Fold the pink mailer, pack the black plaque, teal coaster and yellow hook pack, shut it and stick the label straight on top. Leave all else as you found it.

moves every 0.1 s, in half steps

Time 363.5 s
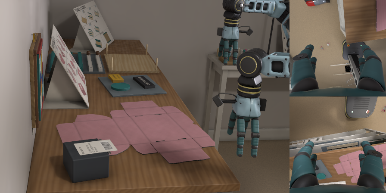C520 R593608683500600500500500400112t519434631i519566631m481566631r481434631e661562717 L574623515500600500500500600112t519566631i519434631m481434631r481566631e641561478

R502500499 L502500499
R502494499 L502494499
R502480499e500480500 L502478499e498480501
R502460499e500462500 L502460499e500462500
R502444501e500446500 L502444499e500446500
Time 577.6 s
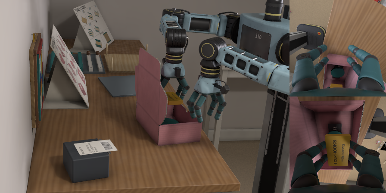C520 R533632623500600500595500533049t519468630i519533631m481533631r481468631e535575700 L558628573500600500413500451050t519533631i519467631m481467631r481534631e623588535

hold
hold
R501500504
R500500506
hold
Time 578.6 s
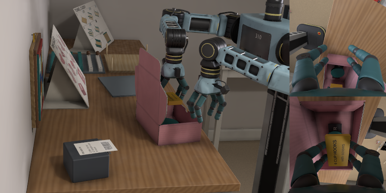C520 R533633623500600500595500533049t519468630i519533631m481533631r481468631e535576700 L558628573500600500413500451050t519533631i519467631m481467631r481534631e623588535

R491570482
R491576482
R494572487
R498562494
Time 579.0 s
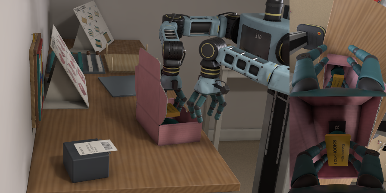C520 R531644620500600500595500533049t519468630i519533631m481533631r481468631e536581696 L558629573500600500413500451050t519533631i519467631m481467631r481534631e623588535

R502550499
R502538501
R502528501
R501518502t500508499i500486497m500485497r500515497
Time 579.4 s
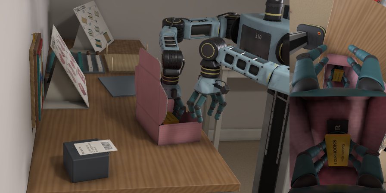C520 R531651620500600500595500533049t519468630i519533631m481533631r481468631e536584695 L558628573500600500413500451050t519533631i519467631m481467631r481534631e623588535

R501510502t500503499i500495499m500495499r500505499
Rt500499500i500501500m500501500r500499500
Rt500497500i500503500m500503500r500497500
Rt500495500i500505500m500505500r500495500
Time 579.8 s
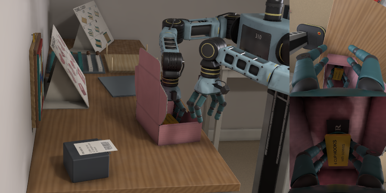C520 R531653620500600500595500533053t519466630i519535631m481535631r481466631e536585695 L558629573500600500413500451050t519533631i519467631m481467631r481534631e623588535

Rt500491500i500508500m500508500r500491500
Rt500493500i500506500m500506500r500493500
hold
Ri500501500m500501500
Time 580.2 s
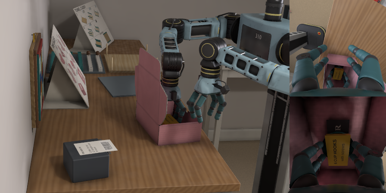C520 R531653620500600500595500533067t519458630i519541631m481541631r481458631e536585695 L558629573500600500413500451050t519533631i519467631m481467631r481534631e623588535

hold
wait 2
R502470501 Lt500488500i500512500m500512500r500488500
R503442503
R502428508e496460507 Lt500489500i500512500m500511500r500488500
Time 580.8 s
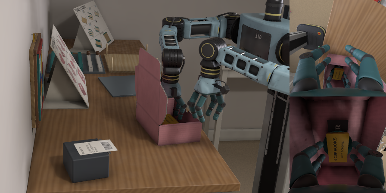C520 R531648620500600500595500533067t519458630i519541631m481541631r481458631e536584695 L558629573500600500413500451032t519523631i519475632m481476631r481525631e623588535

R500430516 Lt500496499i500508498m500507498r500493498
R499438527 Lt500498500i500503500m500503500r500497500
R498442538t500507500i500494500m500494500r500507500 Lt500494498i500509497m500509497r500491497
R493438553t500513500i500488500m500488500r500513500 Lt500501500i500500501m500499500r500501500
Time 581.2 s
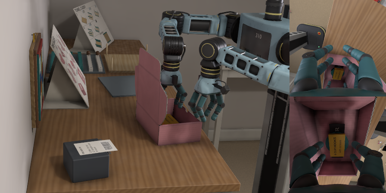C520 R531638624500600500595500533062t519461630i519540631m481540631r481461631e535578699 L558629573500600500413500451020t519518630i519482630m481483630r481518630e623588535

R489434567t500513500i500488500m500488500 Lt500500501i500499500m500499500r500500501
R484428581t500512500i500488500m500488500r500512500 Lt500502501m500497501r500503501
R480426590t500512500i500488500m500488500r500512500 Lm500498501
R480426590t500501501i500497500m500497500r500502500 L497494503
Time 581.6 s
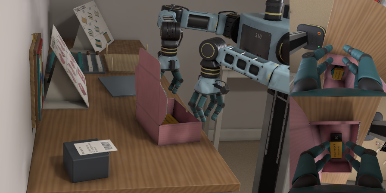C520 R528627636499600499595501532033t519477631i519526631m481526631r481475631e534573711 L558629573500600500413500451024t519520631i519480631m481480631r481520631e623588535

R480430582t500505499i500491498m500491498r500509498 L490490503502502499500
R479438568t499500500i500499500m500498500r500501500 L480480503504504501500
R475446552499500498500t500507499i500491498m500491498r500509498 L470472504505506503500
R469452539497500497500t500503501i500498501m500498501r500502501 L458462505507506504500
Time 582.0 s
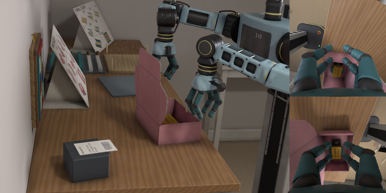C520 R524618646500600499595501532025t519479630i519520630m481520630r481480630e535569721 L554626573499600502412500453024t519520631i519480631m481480631r481520631e621588536

R463454531495500497500t500503499i500495499m500495499r500505499 L450456505509508504500
R455456524491500496500t500499501i500502501m500502501r500498501 L442450507509508504500
R447458520491500496500i500501501m500501501r500499501 L438444506512510505500
R443460517488500495500t500499501 L434442507512510505500
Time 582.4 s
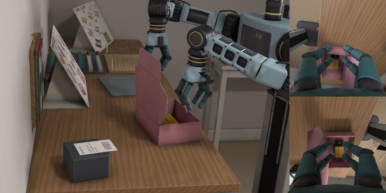C520 R517611649502600495595500533024t519480631i519520631m481520631r481480631e536568725 L545618574498600508410501457024t519520631i519480631m481480631r481520631e613586538

R440462514486500495500 L434440507512512505500e443474527
R440466510486500495500 L433440505512512507500e447464526
R442468507486500495500e501500496 L433440505510510508500e449460528
R445470504487500497500e499498488 L438444506510510508500
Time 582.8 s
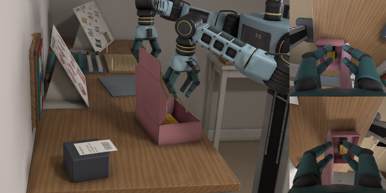C520 R507605650506599487594499533024t519480631i519520631m481520631r481480631e536568725 L534609575496599515407502463024t519520631i519480631m481480631r481520631e605581542

R449472503487502497500e498496486 L444448507510508506500
R457476503489502497500 L454458506508508506500
R466480505491500498500 L462466504505506505500
R478486504494500500500 L476476502503504505500
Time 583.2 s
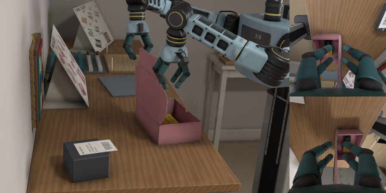C520 R500602651508598482595499533024t519480631i519520631m481520631r481480631e536567724 L526602576495598519406501467024t519520631i519480631m481480631r481520631e599577547

hold
hold
hold
hold
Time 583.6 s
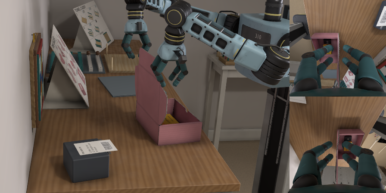C520 R499601651507598481595499532024t519480631i519520631m481520631r481480631e536567723 L525601576494598520405500468024t519520631i519480631m481480631r481520631e598577548

R503518497500504500500 L503518503
R505538495500510500500t500505500i500494500m500494500r500505500 L503538505500502500500t500495500i500504500m500505500r500496500
R507554494 L503554505
R505560495t500505500m500494500r500505500 L503560505t500495500i500504500r500496500
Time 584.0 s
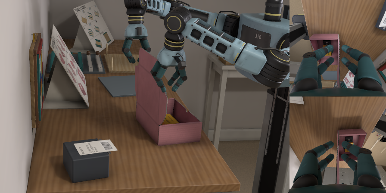C520 R500607650507598480596499529016t519484631i519516631m481516631r481483631e536569724 L525607576494598520405500468017t519516631i519483631m481483631r481517631e598579547

R505558497t500505500i500494500m500494500r500505500 L503560505t500495500i500504500m500505500r500496500
R504556499t500501500i500498500m500498500r500501500 L503556503t500496500i500504500m500505500r500496500
R504546501t500507497i500489496m500489496r500511496 L503546503i500504500r500496500
R504534501500504500500t500502500i500498500m500499500r500503500 L503534503500496500500i500501500m500501500r500499500
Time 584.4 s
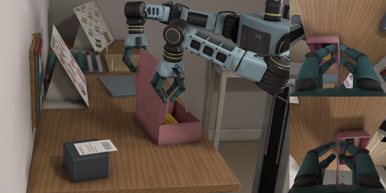C520 R500615649507598480596499528005t519489630i519510630m481509630r481489630e536573725 L525615576494598520405501468009t519512631i519487631m481488631r481513631e600583546

R509520502500520500500t500506498i500490496m500490496r500509497 L508522508500476500500t500495498i500507497m500507497r500493497
R515510502501540502500t500509496i500485493m500485493r500514493 L515510510500452500500t500490496i500513494m500513494r500487494
R523504502501566502500t500499501i500502501m500503501r500498501 L524502514500422500500t500490496i500514494m500514494r500486494
R530500502500584500500i500506502m500505502r500496502 L530500519500402500500
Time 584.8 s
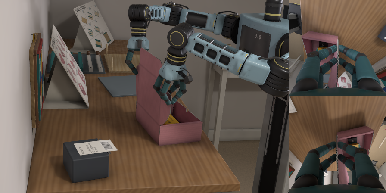C520 R502617650501598480600500506000t519490630i519507629m481508630r481491629e536573728 L527617578489598517417500444000t519508630i519493628m481492629r481507628e602584544

R533500500500592500500t500497502i500507503m500506502 L531498523500396500500i500507498m500510496r500493498
R534500497500592500500r500497502 L528498526502400499500t500495498i500504499m500508497r500496499
R533500493500588500500i500501500m500501500r500499500 L524498527502406499500i500503499m500507497r500498499
R534500489500586500500t500502500 L518498528500410500500t500496499i500501500m500506498r500499500
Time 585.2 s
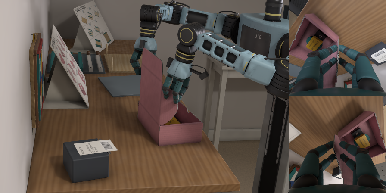C520 R506617649491598482591500458010t519486632i519512631m481513632r481488631e537572731 L531617582481598509457500410000t519508630i519493629m481492630r481507629e606585542

R531500485500586500500m500498500r500501500e498482484 L514498529500414500500t500498499i500499500m500504498r500501500
R528500480499586498500t500504499e497478474 L508498531499414498500i500498500m500503499
R524500475501590498500t500505498m500497499 L502500532501412498500t500499500i500497501m500501500r500502501
R519500472501594498500t500505498m500497499 L499500533501406498500i500498501r500502501
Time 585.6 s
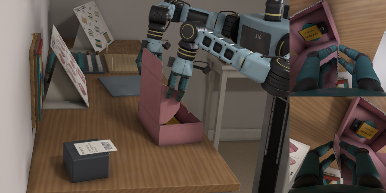C520 R510617646484598488561500421008t519486632i519511631m481512631r481489631e537569728 L532617586480598499503500400002t519509630i519491629m481491630r481509630e604584543

R517498469501598498500t500505498m500497499 L495500535501402498500t500497499i500501500m500503499r500499500
R514498467500596500500t500505498 L492500533500404500500t500497499m500503499e453488535
R514498474501578502500t500505498 L493500529500422500500t500498499i500501500m500501499r500499499
R523502471501554502500t500505498e510442452 L495500522499442502500t500499500i500499500r500501500
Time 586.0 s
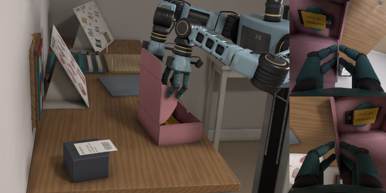C520 R512618642481598497518501402006t519488631i519511631m481511631r481489631e536566719 L531617591483598490549500413001t519509630i519492629m481491630r481509630e597583548

R516500481501536502500t500498499i500506501m500504500r500494500e540372454 L500498515499462502500m500499500
R505494497498514501500t500484500i500517501m500517500r500483500e546368471 L504498507501488502500t500499500i500499500m500500501r500500501
R495488512498492501500t500481499i500516500 L508496498502514499500t500501500m500499500r500501500
R491484521498460499500t500482499 L508492490502544499500t500503500i500497500m500497500r500503500
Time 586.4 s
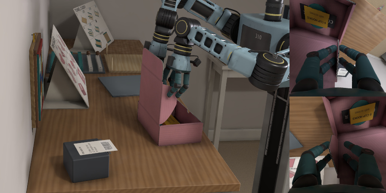C520 R514617641480598498512501401035t519473631i519524632m481524631r481476632e541550715 L531617591483598489554500416004t519511631i519491630m481490630r481510630e596582549

R493486527498434499500t500489498 L509488485502566499500t500505500i500495500m500495500r500505500
R494484531498416501500 L511482479500584500500t500518499i500483501m500483501r500517501
R494480533498408501500t500498500 L516478473501592502500t500519499
R493466537501404502500t500503501 L520466468499596502500t500518498i500487501
